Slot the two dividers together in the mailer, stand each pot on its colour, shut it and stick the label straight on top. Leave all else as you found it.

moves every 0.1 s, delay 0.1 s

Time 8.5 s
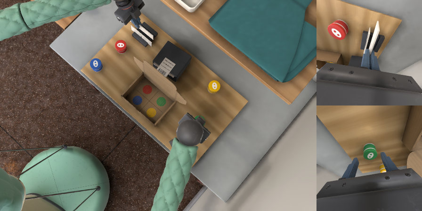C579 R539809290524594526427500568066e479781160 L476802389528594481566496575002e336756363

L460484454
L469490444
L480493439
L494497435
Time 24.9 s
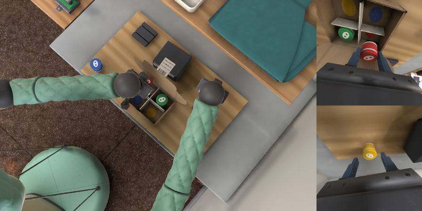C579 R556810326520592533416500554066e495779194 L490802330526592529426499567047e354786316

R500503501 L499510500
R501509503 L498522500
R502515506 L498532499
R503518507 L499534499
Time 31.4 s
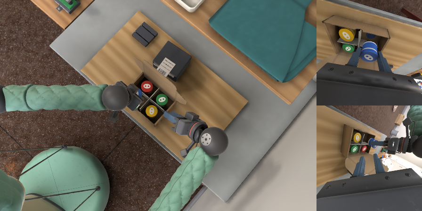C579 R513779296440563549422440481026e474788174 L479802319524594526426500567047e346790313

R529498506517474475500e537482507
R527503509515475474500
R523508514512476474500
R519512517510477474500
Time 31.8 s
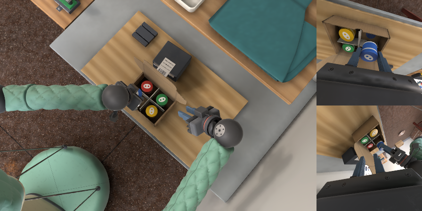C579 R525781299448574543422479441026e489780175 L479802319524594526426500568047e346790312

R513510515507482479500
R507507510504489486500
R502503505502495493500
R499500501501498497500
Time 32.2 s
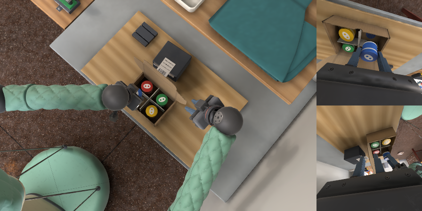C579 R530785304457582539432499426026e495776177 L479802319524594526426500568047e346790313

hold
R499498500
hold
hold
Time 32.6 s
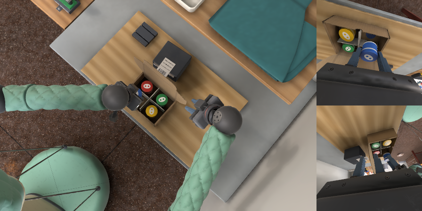C579 R530785304458582539433500426026e495776177 L479802319524594526426500568047e346790312

L499510499
L499522499
L498532499
L498534499
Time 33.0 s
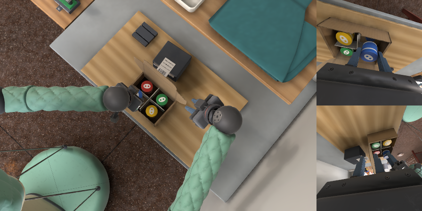C579 R530785304458582539433500426026e495776177 L479811319524594526426500568047e344791311

L498527500
L499514500500500500506
L499506500
hold
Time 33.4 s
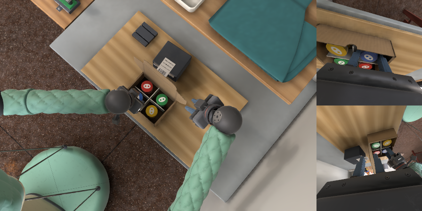C579 R530785304458582539433500426026e495776177 L479820319523594526426500568053e342792309

hold
L498496500
L498487500e506497506
L499476500500501500500e508495509
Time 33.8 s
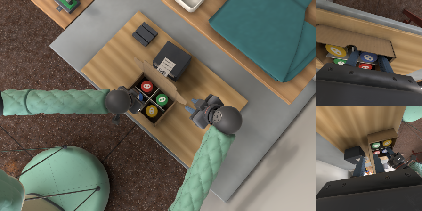C579 R530785304458582539433500426026e495776177 L479818319523594526426500568053e342792310

L498463503498509500500e507491517
L496455509496518500473e503487529
L490456526496529500500
L484463542496538500500
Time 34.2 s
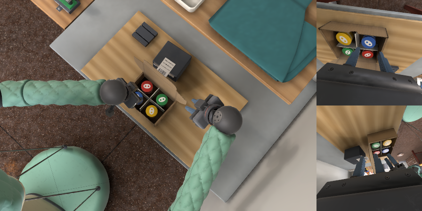C579 R530785304457582539433500426026e495776177 L478801323528595516445502584036e341787322

L482466552497543499500
L484468552499546498500
L491471544500546497500
L499474534501546496500
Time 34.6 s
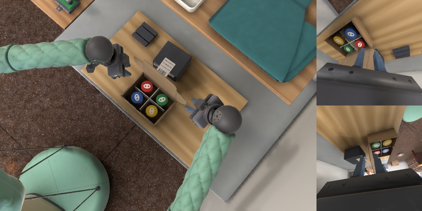C579 R530785305458582539433500426026e495776177 L472789344533594493508505600026e333772348

L506480522501543495500
L511483515501541494500
L510488509500532495500
L507492504500520497500
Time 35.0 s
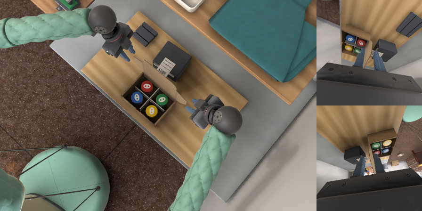C579 R530785304458582539433500426026e495776176 L476782352531592475561501579026e336760360

L503496502500510498500
hold
hold
hold
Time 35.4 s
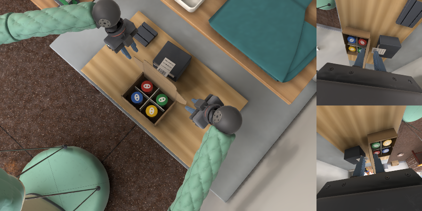C579 R530785304458582539433500426026e495776176 L477781352530591472568500574026e338759361

R496503502 L501505497
R493509505 L503512495
R490516508 L505519493
R488519509e491508511 L507523493
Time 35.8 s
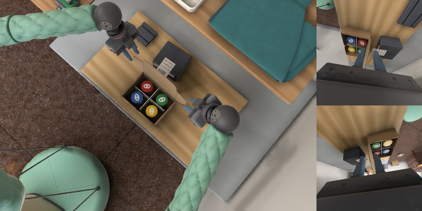C579 R528789307458582539433500426026e494777177 L479786351530591472567500574026e339761359

R488518508 L507522493
R491512506500500500497 L504515495501500500497
R495505503 L501507497501500500496
R497500500500500500496
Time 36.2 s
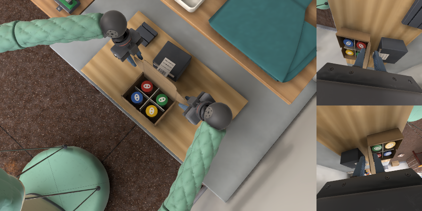C579 R524795309457582539433500426025e491780179 L482794348530592473568500574026e340763356

hold
R499498499500500500497 L499498499500500500497
R499498500
R499498500500500499497 L499498500500500499497
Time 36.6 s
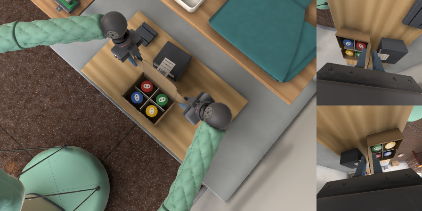C579 R524795309457582539433500426019e491780179 L482794348530592473567500574019e340763356

hold
R498498499500500500497 L498499500500500500497
hold
R499499500500500500497 L499498499500500500497
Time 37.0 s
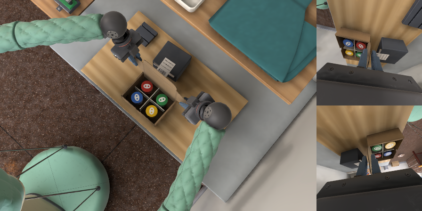C579 R524795309457582539433500426013e491780179 L482794349530591473568500574013e340763356

L499498499
R499498499500500500497 L499498499500500500497
hold
R498498499500502500497 L498498499500499500497
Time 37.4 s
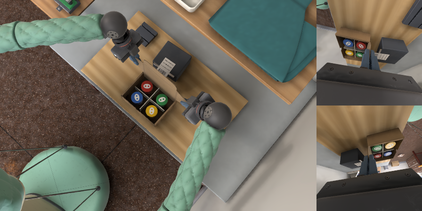C579 R524795309457582539433500426003e491780179 L482794348530592473567500574003e340763356

R497498498500507500500 L497498498500493500500
R495498497500514500500 L496498497500486499500
R493498496500523500500e473515493 L495499494500477499500
R491499494500530500500e462520492 L494499492500470500500
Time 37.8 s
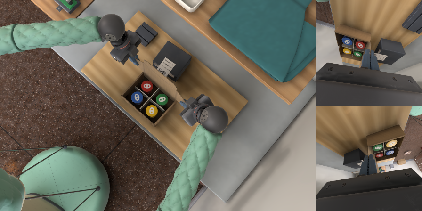C579 R523795308466582546419500441001e484783175 L481794347535591479552500586001e337766353

R489499495500535500500e455522493 L495499490500466500508
R488499496500537500500e450522499 L497499490500463500500e501524471
R487499498499538500500e446523506 L499499489500462500500
R487500500500538500508e443523514 L500499489500462499500
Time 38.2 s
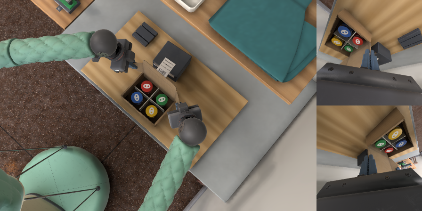C579 R519795306495582557400500491001e462793172 L479794343540592500501500600002e335776342

R487500501502536499500e440521519 L501500489501464498508
R486501501504534498500e435520522 L501501488503465496500
R486501500507532497500e429516521 L500501487505467494500
R486503500510529495508 L499503487506471491500
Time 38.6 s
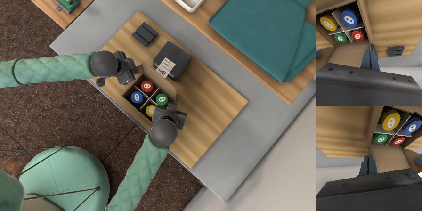C579 R514796306526578556409502540002e434801179 L480794339539589524451498587002e338785327

R487505499513525493500 L498505487508476488500
R487507498516520491500 L496507487511480485500
R488509496518514488500 L495509488514486483500
R490509494518509487500e452491480 L494510489515492483500
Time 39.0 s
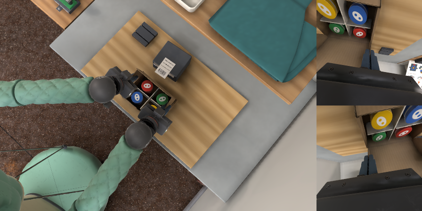C579 R509799305553561560425501566002e402801180 L479797334545574549427499569002e333792313

R493508495515504489500e480492472 L495508492512496486500
R495506497511501491500e493494477 L496507494510499490500
R497505498508500493500e492496488 L497506496508500493500
R496505498507500493500e487496493 L496506496507500493500
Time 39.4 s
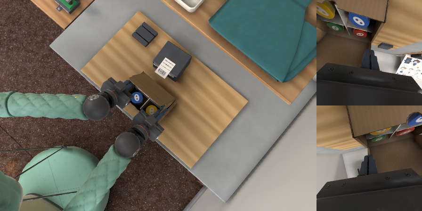C579 R507802304562541567427499569002e394798170 L477800331554558561425501566002e325795308

R496503498506500494500e489497497 L496504497506500494500
R497502498504500496500e493499499 L497503497504501496500
R498501499503500497500 L498502498503501497500
R498501499503500497500 L498502498503500497516
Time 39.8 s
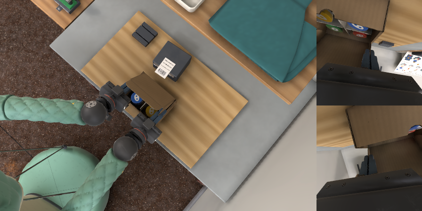C579 R507804303565532569427499569002e390797169 L476802331558549565425501567002e321796307

R498500499502500498500
L499500498501500500500
hold
hold
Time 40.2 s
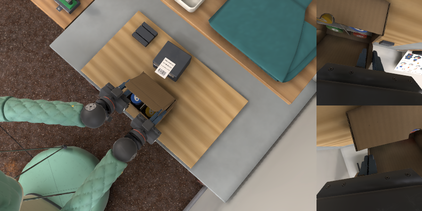C579 R506804303565530570427499569002e389796169 L476802330559547566425501566018e320797306

hold
hold
L493494494e496499502
L487489488e491500500
L482485481500503501500e487500500
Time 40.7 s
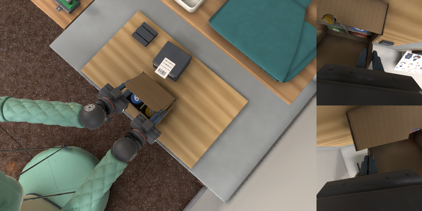C579 R506804303565530570427499569002e389796169 L474801328559547566425501566018e318796306

L481483477501507504522e485499507
L483483481503516511500e485490529
L488485489504525517500e488479552
L490479495504531518500e490468568
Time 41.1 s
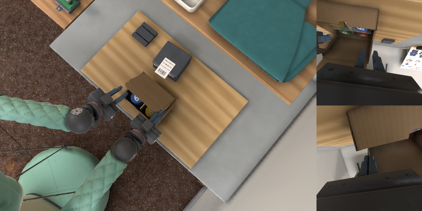C579 R506804303565530570427499569002e389796169 L467794320565554554442488581040e312792317

L490472497505533518500e494461575
L492462500506533517500e502452578
L497457503505532517500e512453567
L509457506506528519500e532454557
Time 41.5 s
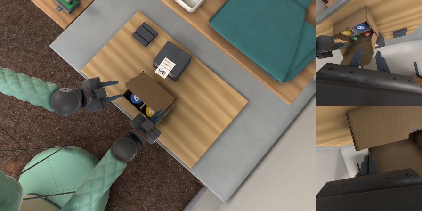C579 R506804303565530570427499569002e389796169 L464780321569567528489472595040e313775346

L522462506508525521500
R500499499 L534473504509522523500
L542486501511520527500
L542498495511518529500
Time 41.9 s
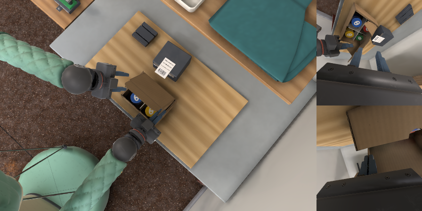C579 R506804303565530570427499569002e389796168 L477770323550585518531463588040e340755363

L538505490510518530500
L527508489507516526500
L516506491504512518500
L506502495502507509500
